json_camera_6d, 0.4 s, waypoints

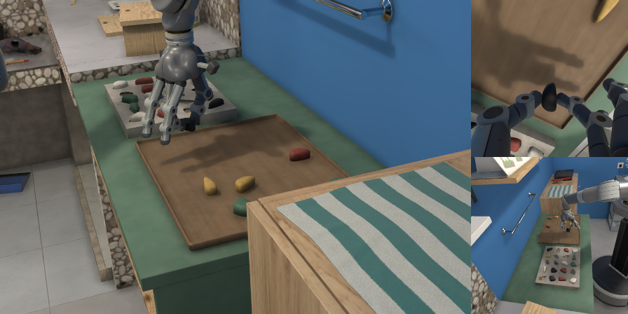R -109 -86 1373, 5 89 45, -67 36 -65, 21, tips 0 -24 176, 30 94 176, 0 20 178, -30 95 176. Base. Camera 628, -5 -89 -45
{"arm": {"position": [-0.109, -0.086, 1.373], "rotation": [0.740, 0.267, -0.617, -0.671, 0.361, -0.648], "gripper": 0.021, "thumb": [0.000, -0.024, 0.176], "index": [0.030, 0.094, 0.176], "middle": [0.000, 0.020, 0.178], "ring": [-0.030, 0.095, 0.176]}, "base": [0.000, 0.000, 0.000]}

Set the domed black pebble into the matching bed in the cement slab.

{"arm": {"position": [-0.133, -0.149, 1.502], "rotation": [0.811, 0.226, -0.540, -0.583, 0.392, -0.712], "gripper": 0.006, "thumb": [0.000, -0.017, 0.173], "index": [0.030, 0.095, 0.176], "middle": [0.000, 0.010, 0.174], "ring": [-0.030, 0.096, 0.176]}, "base": [0.000, 0.000, 0.000]}
